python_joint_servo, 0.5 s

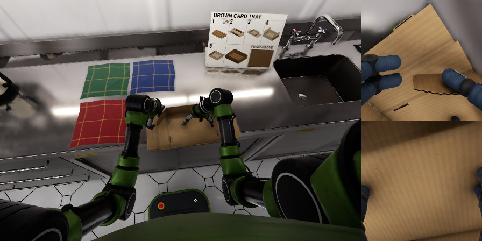R joints 1 2 108 40 -100 110, 480 -160 16, 0 -1 -100, -17 -99 1, 126, tips 0 -76 145, 12 74 147, -12 74 147. L joints -18 6 107 13 -79 159, 514 60 35, -4 4 -100, 77 -64 -6, 44, tips 0 31 129, 12 -30 131, -12 -30 131. Torso joints 685. Base. Camera 96 -9 773, 48 -7 -88, -15 -99 0
right.servo_j([0.021, 0.042, 1.891, 0.697, -1.753, 1.912])
right.gripper.move(0.126)
right.move_thumb(0.000, -0.076, 0.145)
right.move_index(0.012, 0.074, 0.147)
right.move_middle(-0.012, 0.074, 0.147)
left.servo_j([-0.313, 0.111, 1.874, 0.224, -1.383, 2.781])
left.gripper.move(0.044)
left.move_thumb(0.000, 0.031, 0.129)
left.move_index(0.012, -0.030, 0.131)
left.move_middle(-0.012, -0.030, 0.131)
torso.move(0.685)
base.move(0.000, 0.000, 0.000)

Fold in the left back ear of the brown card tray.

right.servo_j([0.024, 0.039, 1.877, 0.702, -1.744, 1.904])
right.gripper.move(0.118)
right.move_thumb(0.000, -0.074, 0.147)
right.move_index(0.012, 0.071, 0.148)
right.move_middle(-0.012, 0.071, 0.148)
left.servo_j([-0.428, 0.114, 1.884, 0.159, -1.377, 2.887])
left.move_index(0.012, -0.030, 0.130)
